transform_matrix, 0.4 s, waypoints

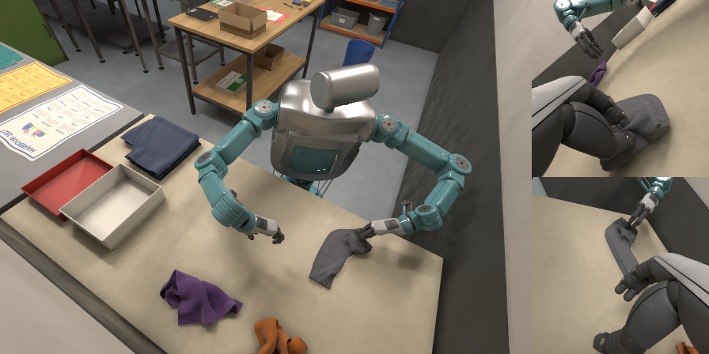R 580 -189 917, 0 0 -100, -7 100 0, 59, tips 15 10 124, 21 84 125, 4 84 125. L 497 187 839, 8 -33 -94, -23 91 -33, 2, tips 17 -41 123, 21 -59 125, 4 -58 124. Base. Camera 928 -207 1684, -62 0 -79, -9 99 7
right matrix: -0.997 -0.072 -0.002 0.580 -0.072 0.997 -0.003 -0.189 0.002 -0.003 -1.000 0.917; gripper: 0.059; thumb: 0.015 0.010 0.124; index: 0.021 0.084 0.125; middle: 0.004 0.084 0.125
left matrix: -0.970 -0.229 0.078 0.497 -0.242 0.914 -0.325 0.187 0.003 -0.335 -0.942 0.839; gripper: 0.002; thumb: 0.017 -0.041 0.123; index: 0.021 -0.059 0.125; middle: 0.004 -0.058 0.124
base: 0.000 0.000 0.000

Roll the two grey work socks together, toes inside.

right index: 0.021 0.083 0.125
left matrix: -0.962 -0.272 0.025 0.501 -0.273 0.955 -0.114 0.178 0.007 -0.116 -0.993 0.849; gripper: 0.000; thumb: 0.017 -0.055 0.118; index: 0.020 -0.047 0.121; middle: 0.004 -0.053 0.122
